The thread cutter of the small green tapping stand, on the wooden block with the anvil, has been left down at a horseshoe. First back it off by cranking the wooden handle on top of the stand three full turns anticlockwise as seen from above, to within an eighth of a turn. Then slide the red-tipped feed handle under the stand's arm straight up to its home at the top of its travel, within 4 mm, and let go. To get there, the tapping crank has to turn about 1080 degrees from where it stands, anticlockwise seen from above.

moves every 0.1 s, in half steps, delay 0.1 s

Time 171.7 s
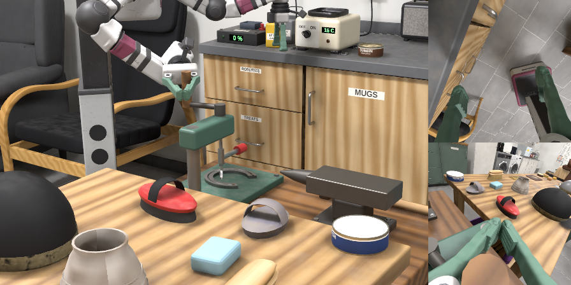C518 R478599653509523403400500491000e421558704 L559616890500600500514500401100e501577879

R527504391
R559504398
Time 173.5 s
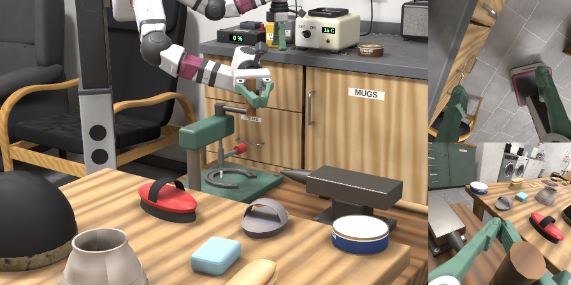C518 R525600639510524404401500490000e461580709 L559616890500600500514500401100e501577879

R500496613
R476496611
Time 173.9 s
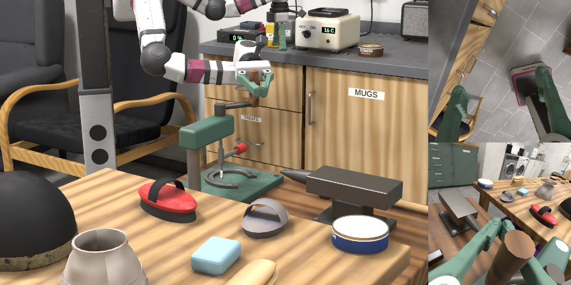C518 R524600662510524404401500490000e460589716 L559616890500600500514500401100e501577880

R404498565
R389496541
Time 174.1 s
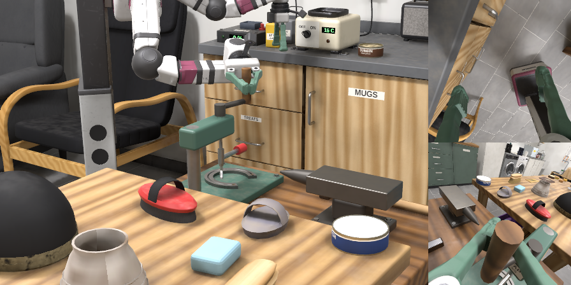C518 R517600671510524404401500489000e453592718 L559616890500600500514500401100e501577880

R377498512
R372500484
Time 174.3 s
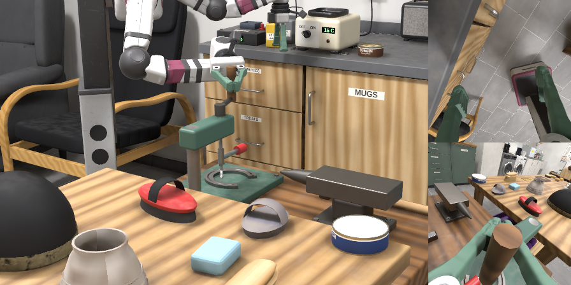C518 R507599675510524403400500490000e444592719 L559617891499600500514500401100e501577880

R382500459
R398500441
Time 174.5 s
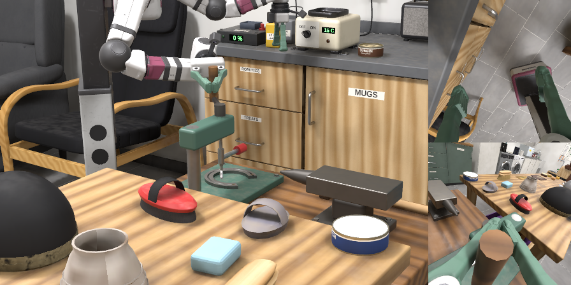C518 R493599672509524403400500491000e432586716 L559616890500600500514500401100e501577879

R422500424
R441500412
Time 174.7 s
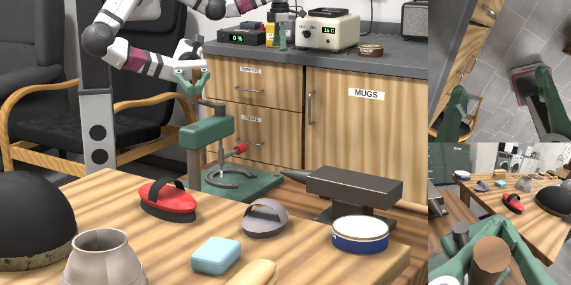C518 R484599665509524403400500491000e422574711 L559616890500600500514500401100e501577879

R464500400
R484500392
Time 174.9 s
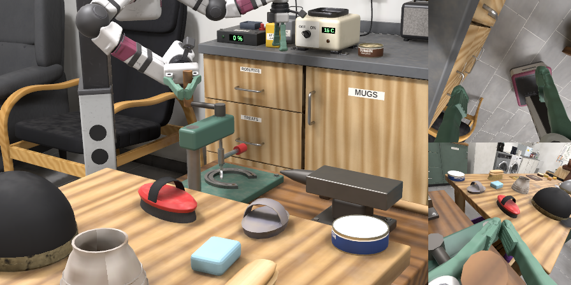C518 R479599655509524403400500491000e420561705 L559616890500600500514500401100e501577879

R513502390
R543506395
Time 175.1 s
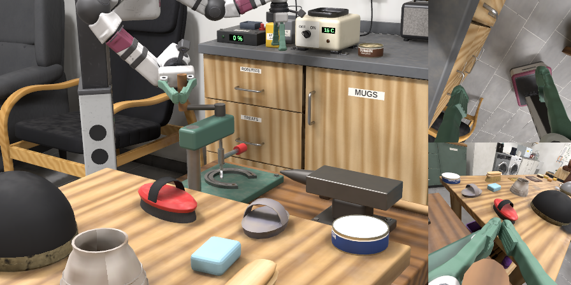C518 R477599644509523403400500491000e423552702 L558616890500600500514500401100e501577879

R573506409
R589504427
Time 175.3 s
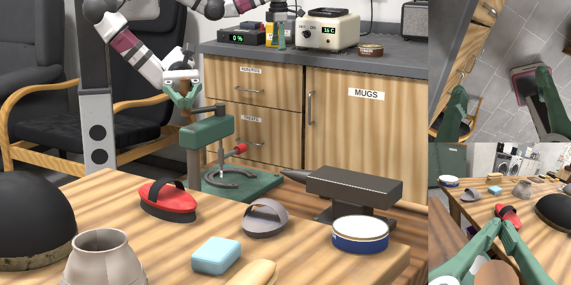C518 R483599634509523403400501491000e428552700 L558616890500600500514500401100e501577879

R600502452
R603502475
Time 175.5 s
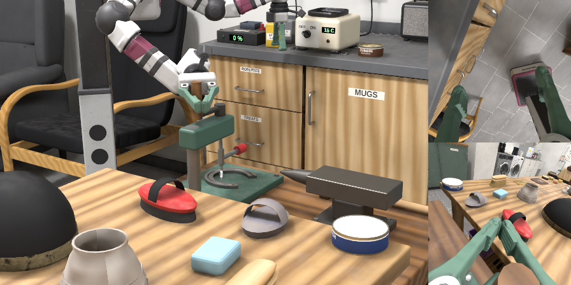C518 R493599627509524403400500491000e435559700 L559616890500600500514500401100e501577880

R604502502
R608500529
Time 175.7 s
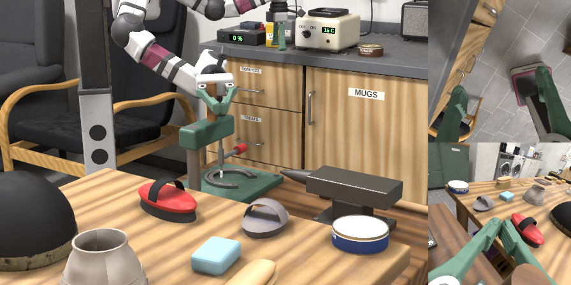C518 R503599624509524403400501491000e444567701 L558616890500600500514500401100e501577880

R602498557
R592496579
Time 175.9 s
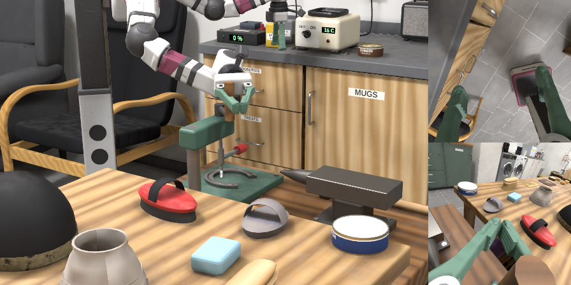C518 R514600627510525404400500490000e453573704 L558616889500600500514500401100e501577879

R567496598
R542496609
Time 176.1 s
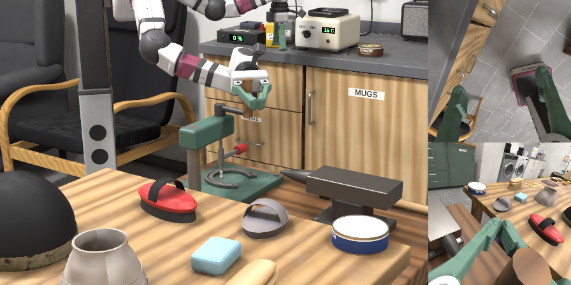C518 R524600636510525404401500490000e460579708 L559616890500600500514500401100e501577880

R513496611
R490496610
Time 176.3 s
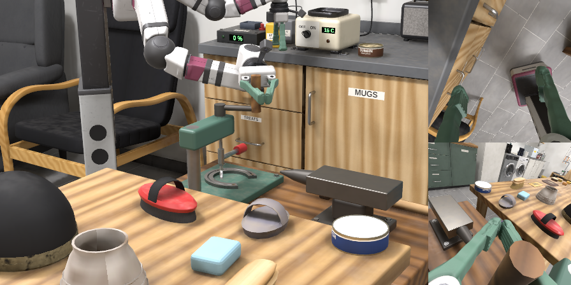C518 R527600647510524404401500490000e463583711 L559616890500600500514500401100e501577880

R467498605
R447498595
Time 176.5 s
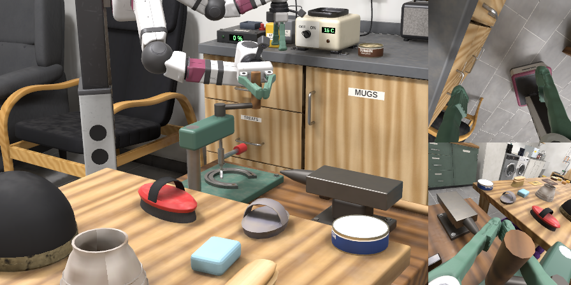C518 R526599658510524404401500489000e461587714 L559616890500600500514500401100e501577879

R436498570
R436498541500504500540
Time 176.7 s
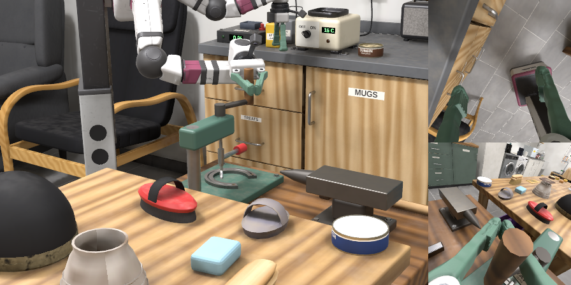C518 R520600667510524404401500490000e456591717 L559616890500600500514500401100e501577879

R457498519500502500540
R477500503500502500540
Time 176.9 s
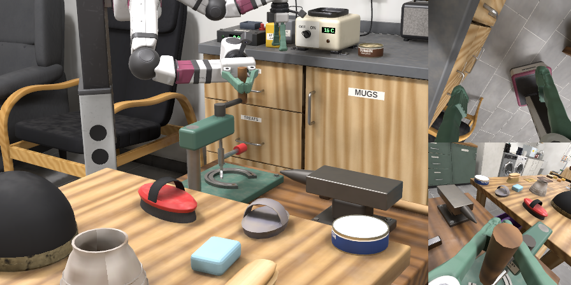C518 R516599671510524403400500490000e451592718 L559616890500600500514500401100e501577879

R486500497500502500540
R491500496500502500540
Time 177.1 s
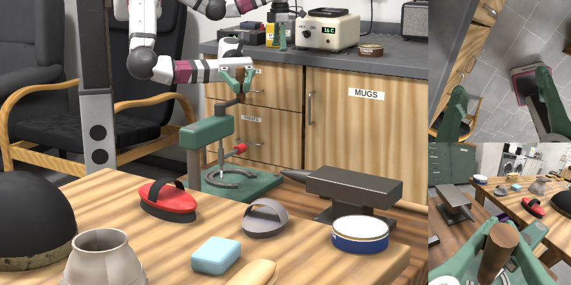C518 R514599671509524403400500491010e450592718 L559616890500600500514500401100e501577879

R496498499500500500536
R502498502
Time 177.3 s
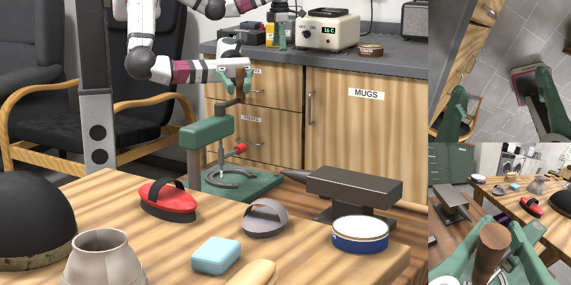C518 R513599671508524403400500492026e449592718 L559616889500600500514500401100e501577879

R505500503
hold
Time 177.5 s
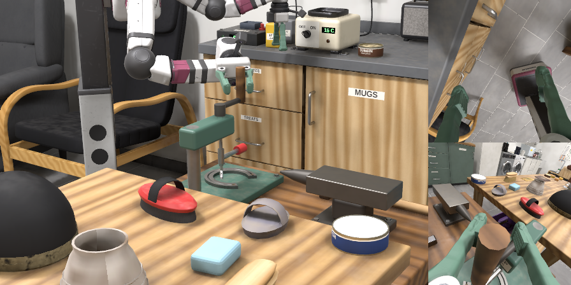C518 R513599671508524403400500491044e449592718 L559616890500600500514500401100e501577879

R500500500
R500500500
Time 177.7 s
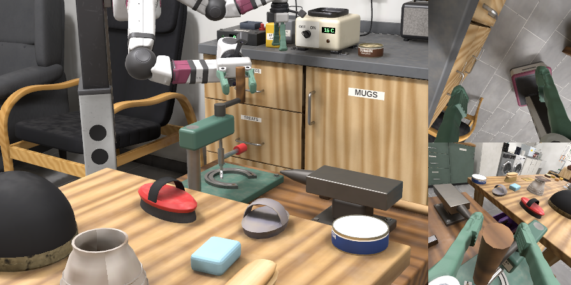C518 R513599671509524403400500491050e449592718 L559616890500600500514500401100e501577879

hold
hold
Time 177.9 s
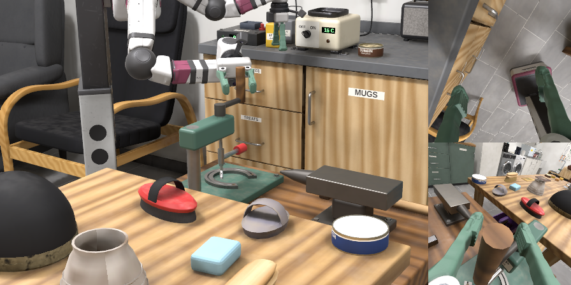C518 R513599671509524403400500491050e449592718 L559616890500600500514500401100e501577879

hold
R499490533
R497480569
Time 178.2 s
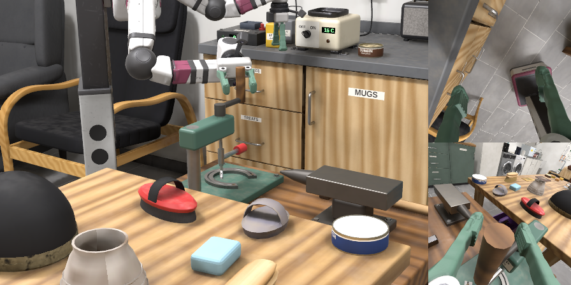C518 R514599671509524403400500491050e449592719 L559616890500600500514500401100e501577880

R499480592
R500490596
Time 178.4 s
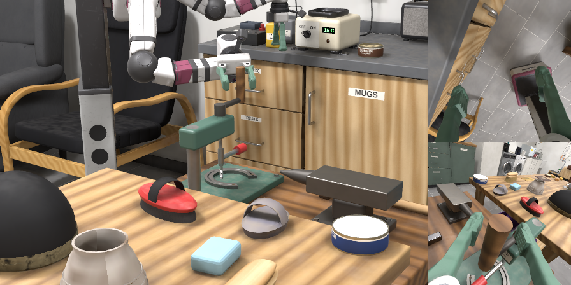C518 R513598678509525403400500491050e450596723 L559616890500600500514500401100e501577879

R498520573502504492500
R499550545505508485500
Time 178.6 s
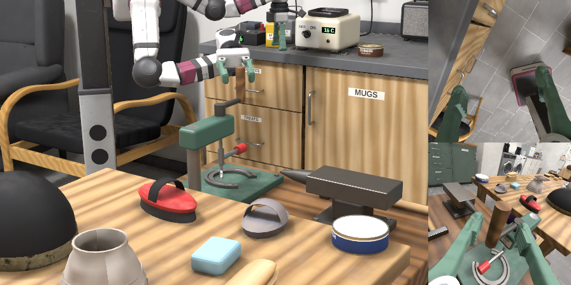C518 R513596689509525403400500491050e453602732 L559616890500600500514500401100e501577879

R498560518511512478500
R498556500515514470500
